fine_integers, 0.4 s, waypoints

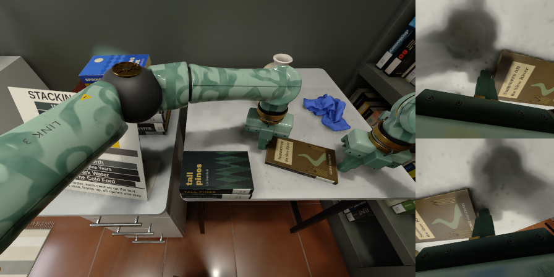R 512 -329 766, 2 8 -100, -19 -98 -8, 0. L 556 -108 764, -1 -8 -100, -19 -98 8, 0. Base. Head 9 52. Camera 226 11 1187, 61 9 -78, 15 -99 0
51173,-32925,76562,-30429,2970,-163,0,55646,-10771,76441,30495,-2859,-95,0,0,0,0,1500,9002

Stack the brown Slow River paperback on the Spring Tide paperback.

51460,-31291,76348,-30439,2972,-171,0,55365,-12452,76220,30503,-2865,-93,0,-2,4,-3,1495,9001
